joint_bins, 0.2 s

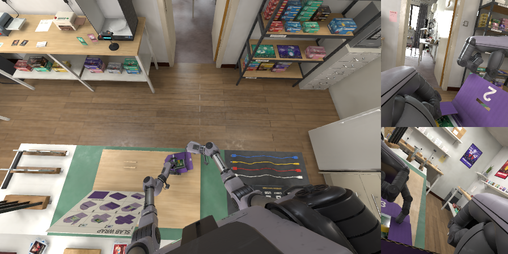R joints -8 -5 74 67 -47 -97, 360 -50 78, 25 34 -91, 53 73 42, 8, tips 16 18 108, 22 42 64, 5 40 64, -11 38 59, -27 36 54. L joints -5 1 52 98 -52 -76, 281 43 51, -6 -78 -63, -94 25 -23, 42, tips 13 16 121, 22 -42 64, 5 -40 64, -15 -95 122, -27 -36 54. Torso joints 760. Base. Camera 210 -19 1026, 31 -12 -94, -36 -93 0

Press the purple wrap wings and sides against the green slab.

128 128 128 128 128 128 21 128 128 128 128 128 128 128 128 128 128 128 128 128 128 128 131 128 123 131 128 124 111 128 128 128 128 128 128 128 128 128 128 128 128 128 128 128 128 128 128 128
